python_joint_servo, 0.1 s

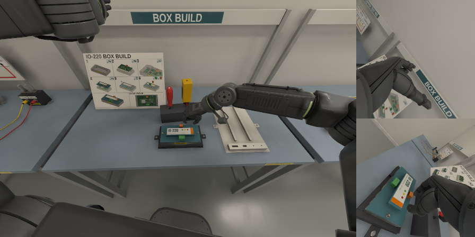R joints 97 32 -103 102 110 -40 -38, 481 20 91, 14 8 -99, -9 99 7, 15, tips 12 20 104, 13 59 105, 6 36 62, -8 34 55, -18 33 50. L joints 157 56 -127 124 -139 72 0, 544 247 483, 93 -37 -1, -37 -93 4, 81, tips 13 10 103, 18 -89 104, 3 -89 105, -11 -90 102, -24 -88 86. Torso joints 677. Base. Camera 132 16 496, 66 11 -74, 17 -99 0
right.servo_j([1.687, 0.559, -1.797, 1.777, 1.926, -0.703, -0.659])
right.gripper.move(0.015)
right.move_thumb(0.012, 0.020, 0.104)
right.move_index(0.013, 0.059, 0.105)
right.move_middle(0.006, 0.036, 0.062)
right.move_ring(-0.008, 0.034, 0.055)
right.move_little(-0.018, 0.033, 0.050)
left.servo_j([2.734, 0.974, -2.218, 2.170, -2.425, 1.254, 0.003])
left.gripper.move(0.081)
left.move_thumb(0.013, 0.010, 0.103)
left.move_index(0.018, -0.089, 0.104)
left.move_middle(0.003, -0.089, 0.105)
left.move_ring(-0.011, -0.090, 0.102)
left.move_little(-0.024, -0.088, 0.086)
torso.move(0.677)
base.move(0.000, 0.000, 0.000)

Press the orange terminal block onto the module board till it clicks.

right.servo_j([1.760, 0.865, -1.907, 2.061, 1.469, -0.398, -0.432])
right.move_thumb(0.013, 0.020, 0.104)
right.move_middle(0.006, 0.036, 0.063)
left.servo_j([2.733, 0.976, -2.219, 2.170, -2.426, 1.253, 0.003])
